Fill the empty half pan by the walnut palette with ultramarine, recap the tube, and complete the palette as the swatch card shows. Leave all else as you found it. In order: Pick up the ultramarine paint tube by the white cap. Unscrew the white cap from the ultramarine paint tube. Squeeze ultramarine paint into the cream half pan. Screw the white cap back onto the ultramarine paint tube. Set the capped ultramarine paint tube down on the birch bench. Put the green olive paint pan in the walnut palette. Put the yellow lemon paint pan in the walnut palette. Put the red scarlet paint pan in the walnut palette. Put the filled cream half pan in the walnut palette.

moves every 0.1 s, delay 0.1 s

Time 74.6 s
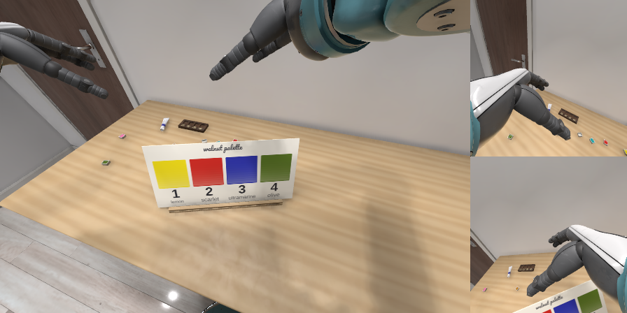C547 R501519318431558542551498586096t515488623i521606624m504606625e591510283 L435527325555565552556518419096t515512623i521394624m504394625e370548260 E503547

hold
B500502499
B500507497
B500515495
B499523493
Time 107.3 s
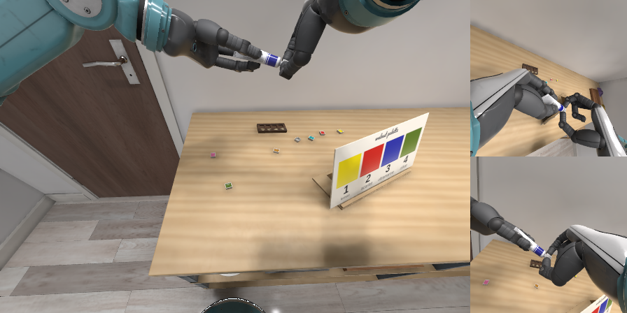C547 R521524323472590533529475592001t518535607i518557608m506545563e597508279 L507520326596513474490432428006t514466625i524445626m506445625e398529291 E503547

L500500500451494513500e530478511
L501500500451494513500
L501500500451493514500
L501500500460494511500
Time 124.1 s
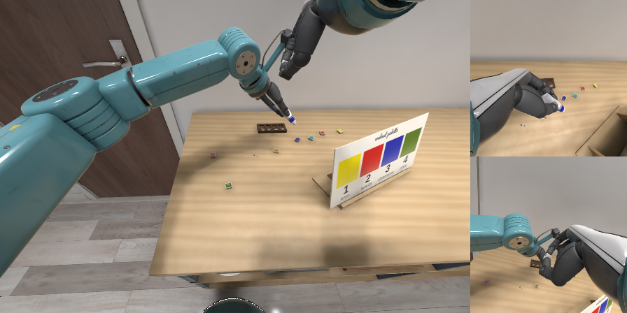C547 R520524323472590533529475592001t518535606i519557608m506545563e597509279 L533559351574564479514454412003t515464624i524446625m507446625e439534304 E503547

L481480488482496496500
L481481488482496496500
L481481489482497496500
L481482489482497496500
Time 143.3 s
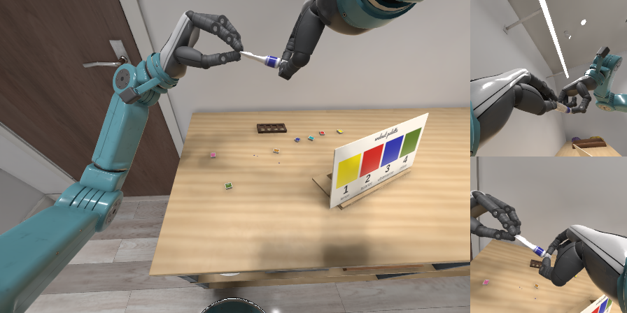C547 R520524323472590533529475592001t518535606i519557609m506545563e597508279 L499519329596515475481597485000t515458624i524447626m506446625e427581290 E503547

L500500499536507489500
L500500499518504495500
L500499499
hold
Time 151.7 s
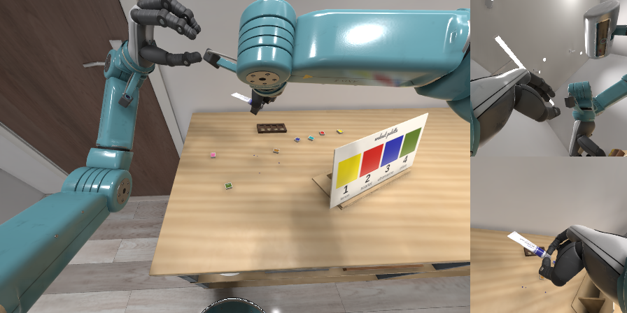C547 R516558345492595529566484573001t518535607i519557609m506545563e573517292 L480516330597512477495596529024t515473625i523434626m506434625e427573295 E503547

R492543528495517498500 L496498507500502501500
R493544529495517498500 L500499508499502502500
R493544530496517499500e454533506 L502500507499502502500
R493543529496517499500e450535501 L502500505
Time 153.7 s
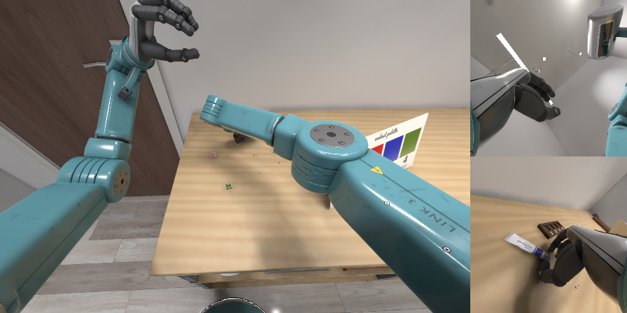C547 R511600365506598518590487542013t517528606i518568608m506545571e535547293 L480515334596514474493596528024t515473625i523434626m506434625e428568297 E503547

hold
hold
hold
hold
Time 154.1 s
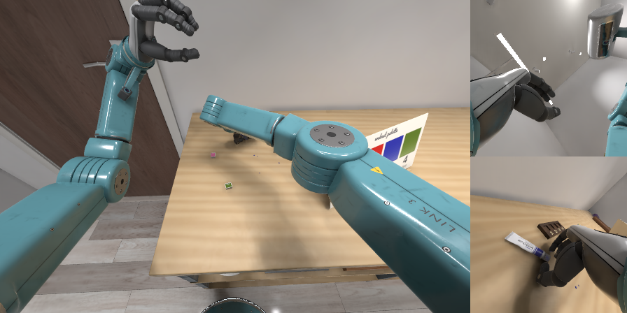C547 R511600365506598518590487542018t517524607i517570608m506544574e535547293 L480515334596514474493596528024t515473625i523434626m506434625e428568297 E503547

hold
hold
Lt500501500i501498500
Lt499509502i499488502m499508494
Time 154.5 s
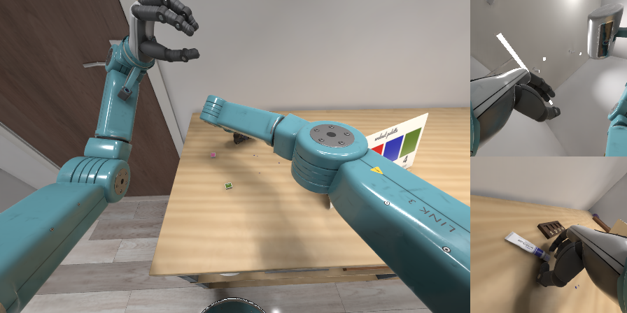C547 R511600365506598518590487542018t517524607i517570608m506544574e535547293 L480515334596514474493596528024t515473625i523433626m506434625e428568297 E503547

Lt499523502i497475502m499521476
Lt500533499i495468499m500522460
Lt501530497i495473496m501514459
Lt501520496i495484496m501503477
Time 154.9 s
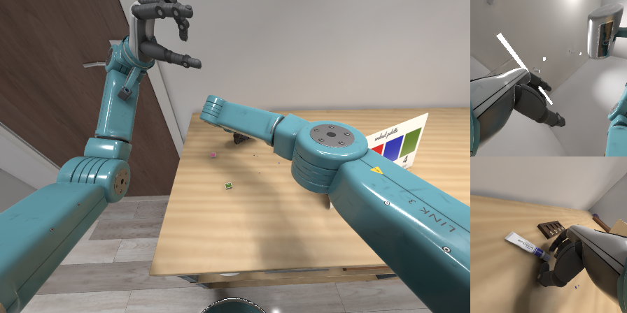C547 R511600365506598518590487542018t517524607i517570608m506544574e535547293 L480515334596514474493596528059t515503625i519401626m506457587e428568297 E503547

Li496493498m500501490
Lm500500495
Lm500499496
Lt500494501i500506501m500499497
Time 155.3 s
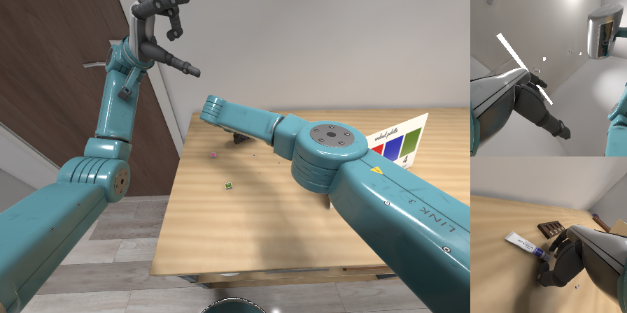C547 R511600365506598518590487542018t517524607i517570608m506544574e535547293 L480515334596514474493596528071t515512623i516395624m506457576e428568297 E503547

R500499500 L498501499499500501500t500488502i500513502
R500497500 L495503497497499502500t500485500i500517497
R499491500 L489506495494497505500t499487495i499514492
R499484499 L483509492492495507500t500489490i500512485
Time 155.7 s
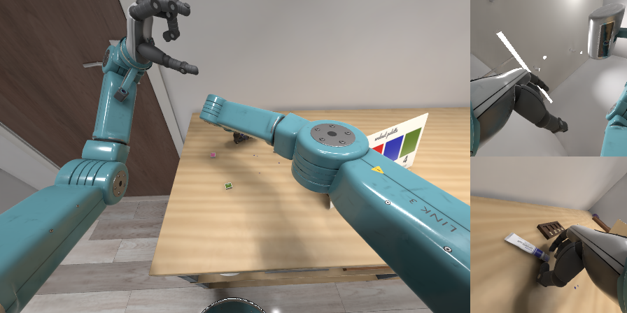C547 R511598365506598518590487542018t517524607i517570608m506544574e535546293 L477517332595517475489596524047t515497623i515413622m506457574e425571295 E503547

R502476497500499500500 L477513489490494510500t501488484i501511486e466516482
R506470496501498501500 L474516487487494511500t501490487i502511491e460515478
R513466495501496503500 L474517486486494512500t500488491i501511496
R520464493502494504500 L474517486487493512500t500495498i500500499
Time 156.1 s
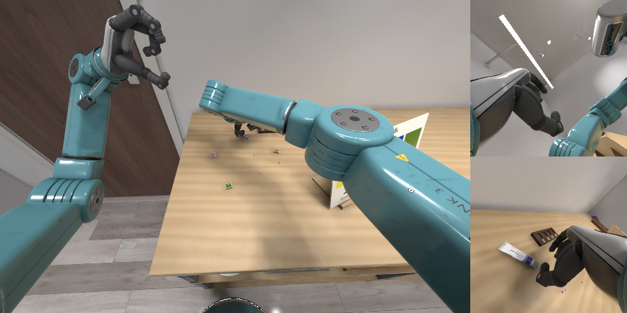C547 R514586364503598519589488544018t517524607i517570608m506544574e545539296 L467523328594528480472596505027t516483608i517427608m506457574e409577287 E503547

R528463490502492506500 L474518485487493512500t500494498i500505498m500500498
R533463488503490507500 L474519485487494512500t500498499i500502500m501500500
R537465487503489508500 L474520485486494512500t500497499m500500501
R539467487503489508500 L474521485486494513500i500501501m500500501
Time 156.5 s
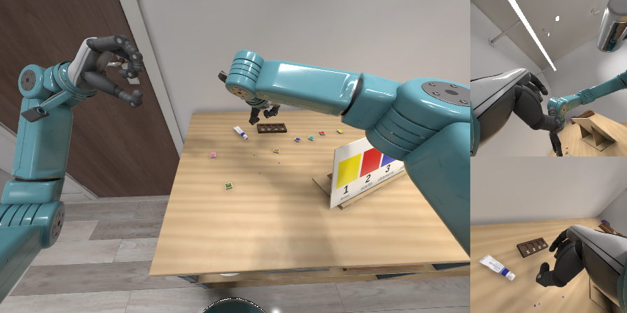C547 R524573360493597524584493554018t517524607i517570608m506544574e565532296 L457531322590540483458590486020t516478606i517430607m506457574e398579278 E503547

R541468487504488508500 L474521484487495513500i500501500
R541469486504488509500 L474521484487495512500t501495499i501506498m500500498
R542472486504487509500 L475522484486495513500t501498500i500501500m500499500
R543473486504487509500 L474523484486495513500i500499500m500500501
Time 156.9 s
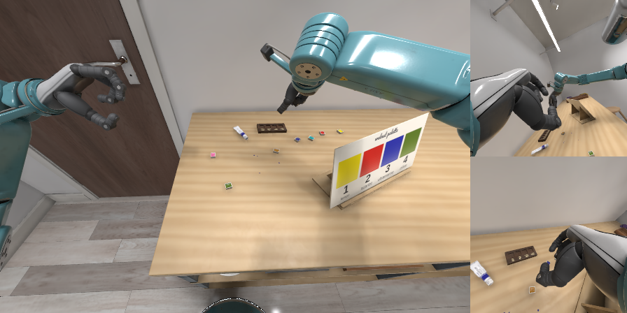C547 R543558353475593527572499570018t517524607i517570608m506544574e598528285 L444542315582554481443573463015t517474606i517434607m506456573e381576261 E503547

R545475486504487509500 L474523484487495513500m500500501e475483467
R545476486504487509500 L475524483487495513500
R545478485505486509500 L475525483487495514500
R545480485505486510500 L475526483487496514500
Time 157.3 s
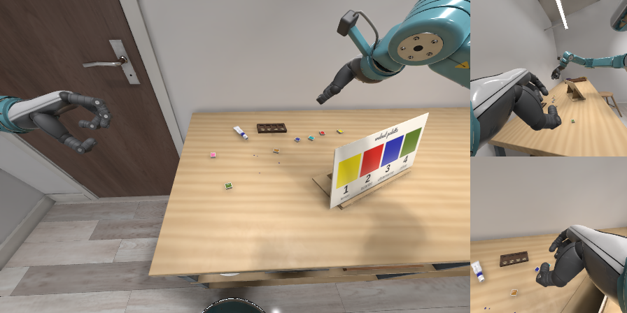C547 R561547347457586527557502582018t517524607i517570608m506544574e619530266 L433552307572564476435553445016t517475606i517431607m506456574e372569246 E503547

R546482486505486510500 L475526483487496514500
R547485486505486510500 L475527483487495514500
R547489486504486510500 L475528482487495514500
R546492486504486509500 L476529481487496514500
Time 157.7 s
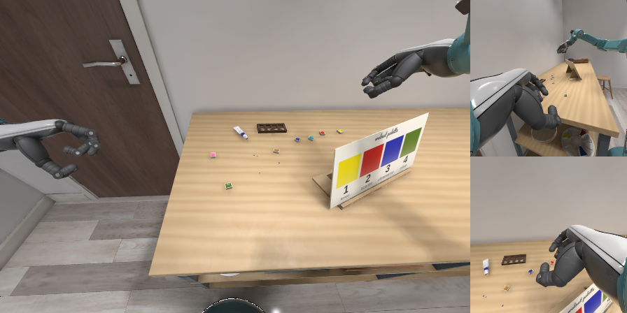C547 R580540340440577522538503592018t516524607i517570608m506544574e630534247 L422564300561572468431528433016t517475606i517431607m506456574e368566236 E503547

R541496487505487508500 L478527483488496513500
R535498489505489507500 L481524485490497512500
R525500493503492506500 L486518489493498509500
R515501496501495504500 L491512493495499506500
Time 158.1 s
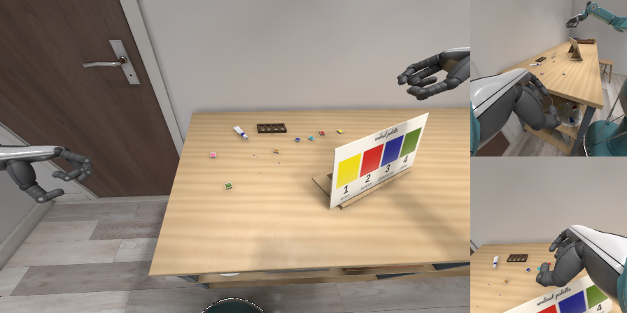C547 R594539336430570517524500597018t516524607i517570608m506544574e632536239 L414574294551576460432508427016t517475606i517431607m506456574e368567231 E503547

R507501498 L495506497
L498502499499500502500
hold
hold
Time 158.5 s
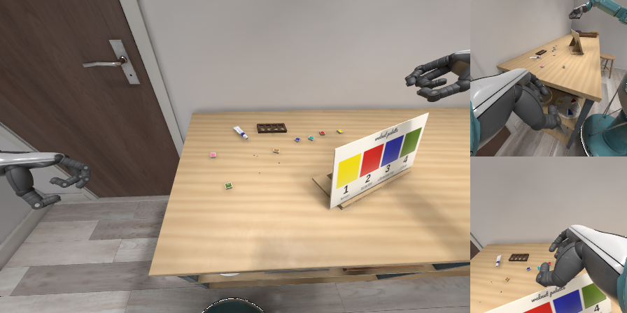C547 R596539335428568516521500598018t516524607i517570608m506544574e633537237 L412576292548577458433502426016t517475606i517431607m506456574e368567230 E503547

B500498497
B500493485
B501486468
B501479452
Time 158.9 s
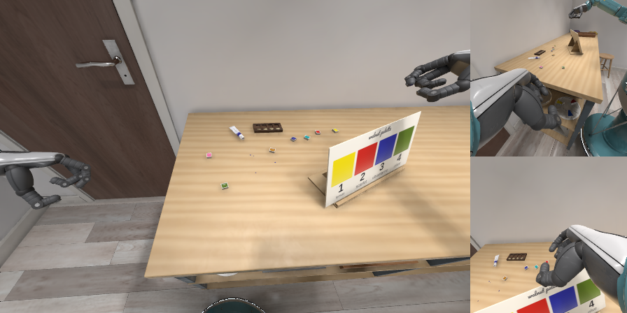C547 R596539335428568515521500598018t516524607i517570608m506544574e633537237 L412576292549577458432502426016t517475606i517431607m506456574e369567230 E503547

B500475442
B500474440
B500477447
B500483460
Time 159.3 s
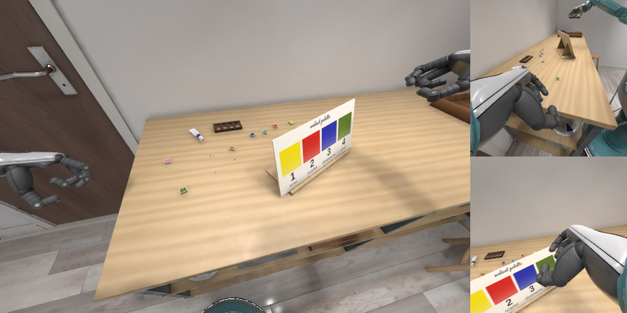C547 R596539335428568516521500598018t516524607i517570608m506544574e630537240 L412576292548577458432502426016t517475606i517431607m506456574e366567228 E503547

B500491478
B501496489
R498500500 B505494483
B509488465
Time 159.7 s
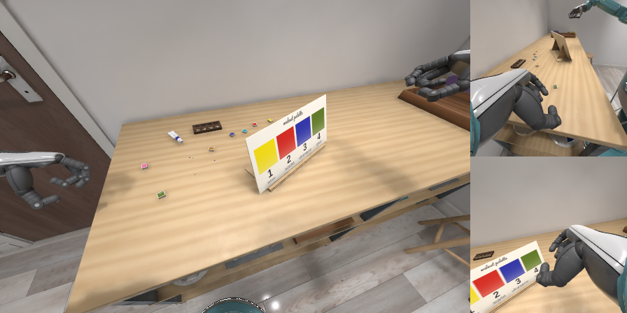C547 R596538335428568515521500598018t516524607i517570608m506544574e633537237 L412576292549577458432502426016t517475606i517431607m506456574e369567230 E503547

B513482449
B515479441
B515479442
B513481449
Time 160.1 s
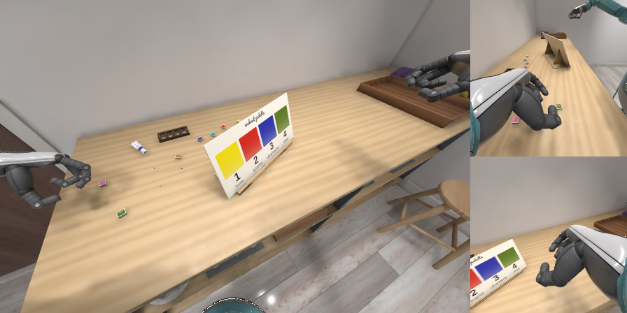C547 R596539335428568515521500598018t516524607i517570608m506544574e633537237 L412576292548577458432502426016t517475606i517431607m506456574e368567230 E503547

B509486461
B505493479
hold
hold
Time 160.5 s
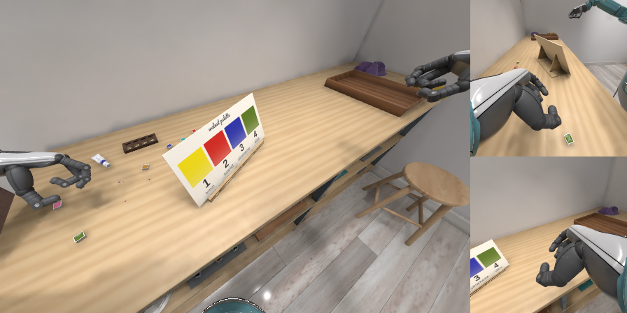C547 R596539335428568515521500598018t516524607i517570608m506544574e633537237 L412576292548577458432502426016t517475606i517431607m506456574e368566230 E503547

hold
R501500500
hold
hold
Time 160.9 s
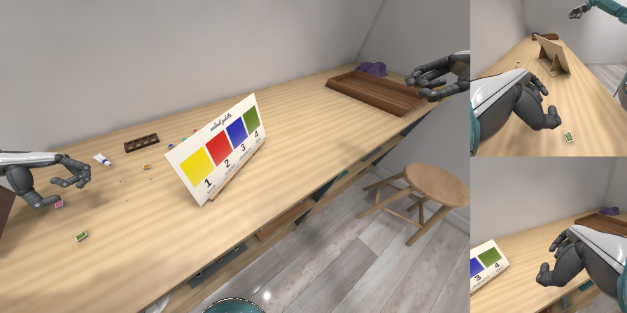C547 R596539335428568515521500598018t516524607i517570608m506544574e633537237 L412576292548577458432502426016t517475606i517431607m506456574e368567230 E503547

E503500
E522501
E552503
E583505
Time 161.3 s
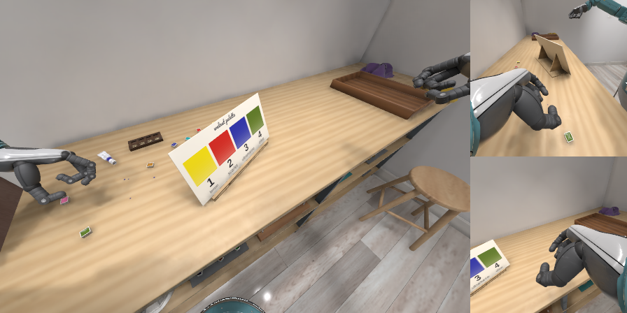C547 R605539326430568521529500596018t516524607i517570608m506544574e633537226 L418576299545577454427502432016t517475606i517431607m506456574e369567241 E508547

E600506
E596506
E572505
hold
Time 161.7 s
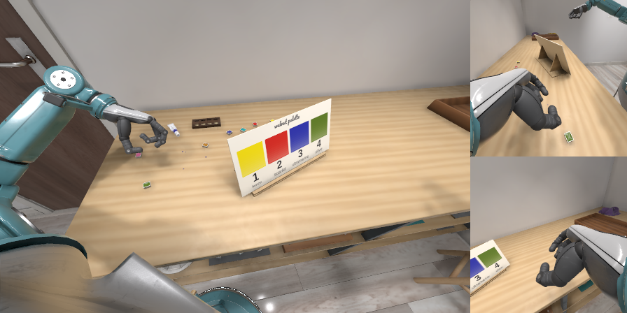C549 R632538283442568545561500579018t516524607i517570608m506544574e623536179 L448575324525577441407502463016t517475606i517431607m506456574e381566287 E529549

hold
hold
hold
hold
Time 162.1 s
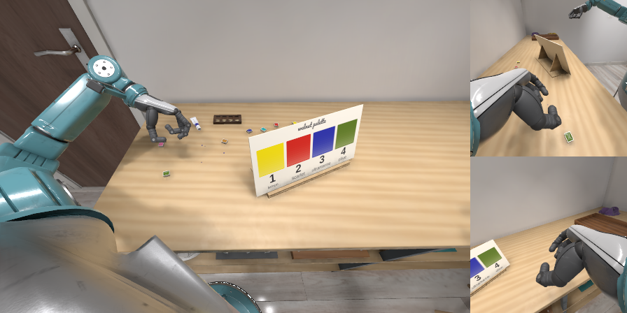C549 R637538270446568550569500573018t516524607i517570608m506544574e617536167 L457575329520577439404502472016t517475606i517431607m506456574e387566298 E534549

hold
hold
L495506498
L490513496
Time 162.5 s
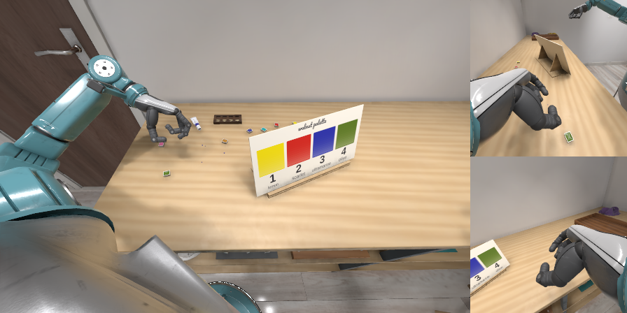C549 R637538269446568550569500573018t516524607i517570608m506544574e617536167 L456576328520577439404502472016t517475606i517431607m506456574e387567297 E534549

L482524493500501499500
L477532490
L478533487500501500500
L485530486
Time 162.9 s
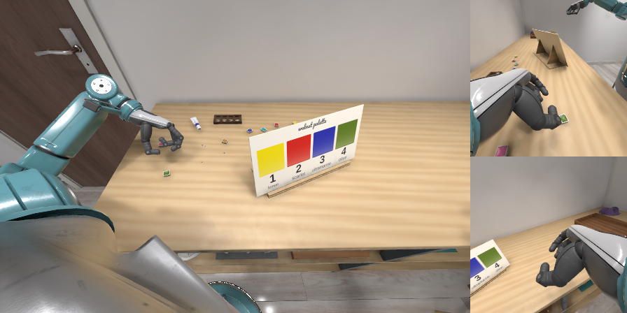C549 R637538269446568550569500573018t516524607i517570608m506544574e617536167 L449586325520576439404503473016t517475606i517431607m506456574e387573291 E534549

L495523486500501500500
L503518486
L506514488
L505513491
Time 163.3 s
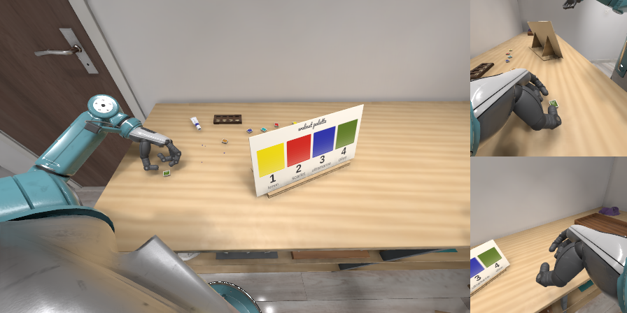C549 R637538269446568550569500573018t516524607i517570608m506544574e617536167 L447596319520576439404503473016t517475606i517431607m506456574e387580282 E534549

L503511495
L501510498
L500507499
L500504500
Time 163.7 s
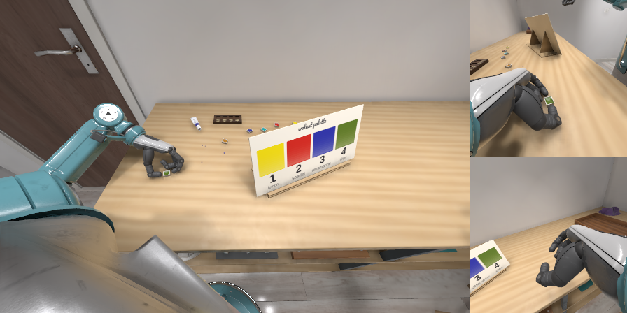C549 R637538269447568550569500573018t516524607i517570608m506544574e617536167 L448600317519576439404503474016t518475606i517431607m506456574e388582280 E534549

Lt499501501
Lt498501501
hold
Li500500501
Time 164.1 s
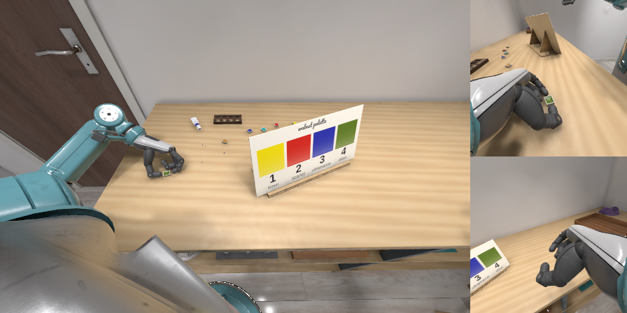C549 R637538270446568550569500573018t516524607i517570608m506544574e617536167 L448600317519577439404503474016t519475605i517431607m506456574e388582280 E534549

Lt497501502
L500501499
L500499499t498498501i500502500
Lt499496501i500505500
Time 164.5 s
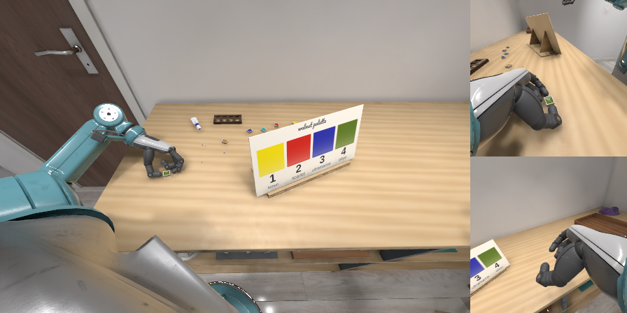C549 R637538270446568550569500573018t516524607i517570608m506544574e617536167 L448600317519577439404503474016t517474606i517431608m506456574e388582280 E534549

Lt500495500
Li501505500
Li501505500
Li501505500
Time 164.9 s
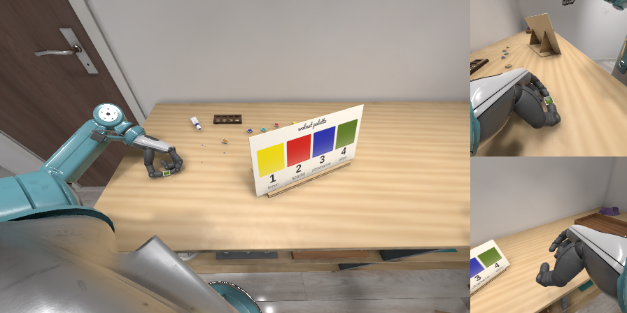C549 R637538269447568550569500573018t516524607i517570608m506544574e617536167 L448600317519577439404503474009t518470606i518437608m506457574e388582279 E534549

Lt500502500i500501500
Lt500501499i500501498m500500498
Lm500500497
Lt500497499i500503499m500500497
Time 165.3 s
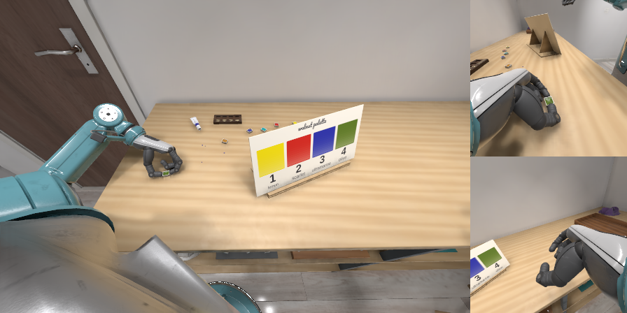C549 R637538269447568550569500573018t516524607i517570608m506544574e617536167 L448600317519576439404503474009t518471606i518439607m506456573e388582279 E534549

Li500502500m500500497
Lm500500497
Lt500499500
hold
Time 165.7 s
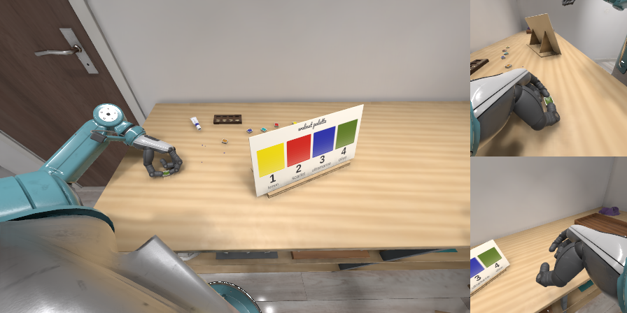C549 R637538269447568550569500573018t516524607i517570608m506544574e617536167 L448600317519576439404503474007t518469606i518439608m506456569e388582279 E534549

Lm500500499
hold
hold
hold
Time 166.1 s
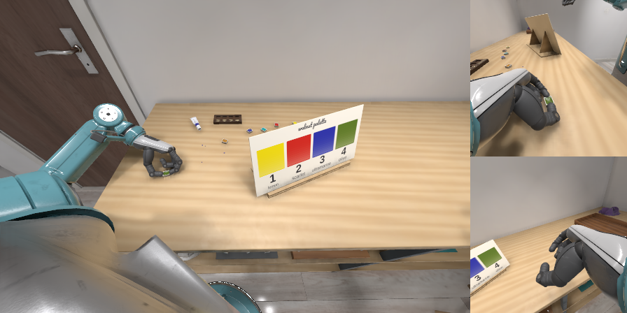C549 R637538269447568550569500573018t516524607i517570608m506544574e617536167 L448600317519576439404503474007t518469606i518439608m506456568e388582279 E534549

L499499501
L499497501
L500493500
L501489500
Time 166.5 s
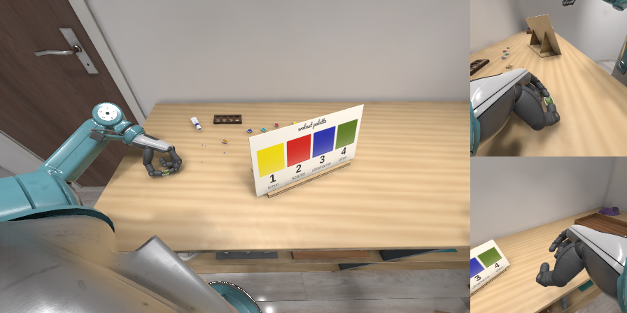C549 R637538269447568550569500573018t516524607i517570608m506544574e617536167 L448598317520577439404503473007t518469606i518439608m506456568e388581280 E534549

L503484504500498500500
L507480509499496500500
L513480517498492499500
L518482525498488499500
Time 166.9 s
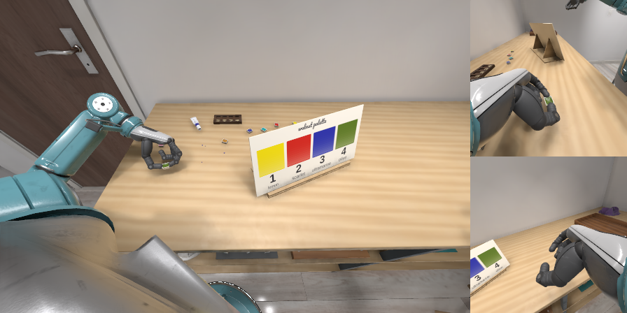C549 R637538269447568550569500573018t516524607i517570608m506544574e617536167 L450592320522576439405503470007t518469606i518439608m506456568e387580282 E534549

L522485531498484499500
L525488534497482499500
L526490536497481498500e502490517
L526491536498481499500e502489516
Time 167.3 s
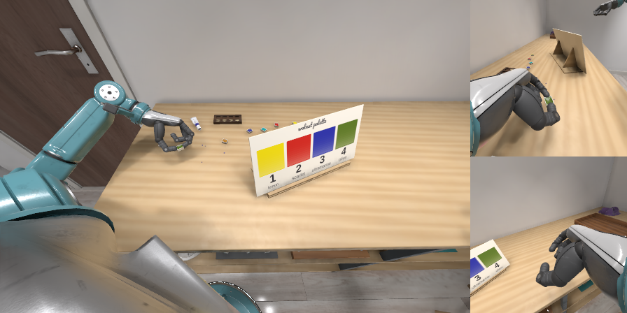C549 R637538269447568550569500573018t516524607i517570608m506544574e617536167 L462585335539573443416502446007t518469606i518439608m506456568e389575292 E534549

L526493535498481499500
L526494535499481500500
L526496534499480500500
L526497534499480500500
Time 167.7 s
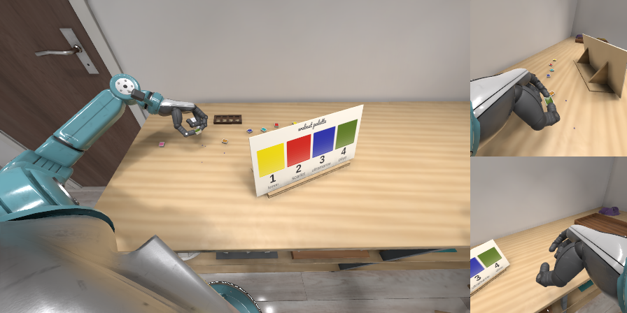C549 R637538270447568550569500573018t516524607i517570608m506544574e617536167 L472583348551572452431501428007t518469606i518439608m506456568e390572298 E534549

L526498534499481500500
L526499534500481501500
L527501534500480502500
L527503533501480502500
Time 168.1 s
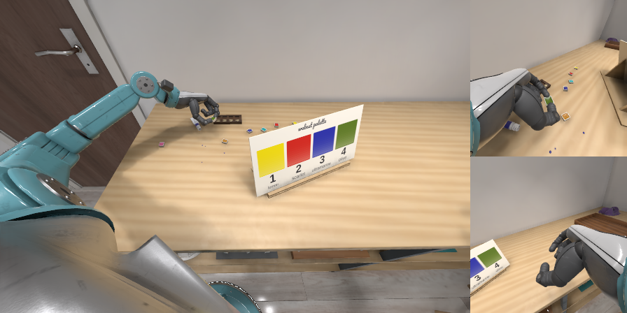C549 R637538270447568550569500573018t516524607i517570608m506544574e617536167 L485582365562572468457498410007t518469606i518439608m506456568e395565308 E534549

L526505533501481501500
L526508532502481502500
L526510531503481503500
L525513528503482503500
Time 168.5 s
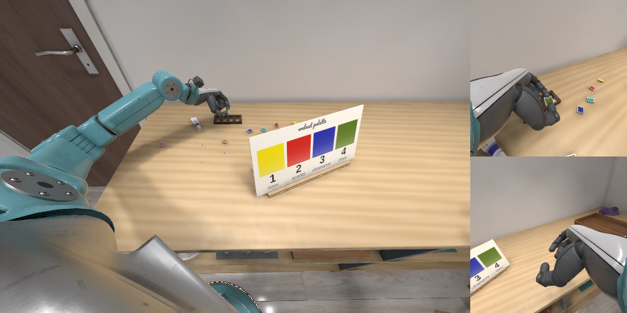C549 R637538270447568550569500573018t516524607i517570608m506544574e617536167 L496585379566574487482499402007t518469606i518439608m506456568e406570316 E534549

L521515523503484502500
L516517518503488502500
L510516510503492502500
L506514505
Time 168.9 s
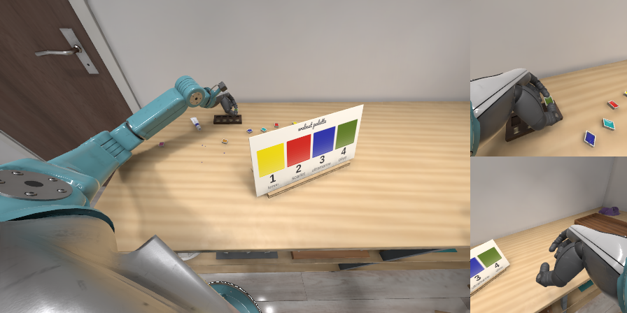C549 R637538270447568550569500573018t516524607i517570608m506544574e617536167 L503591388565576502500502400007t518469606i518439608m506456568e417576318 E534549

L503510502501498500500
L501506501
hold
hold
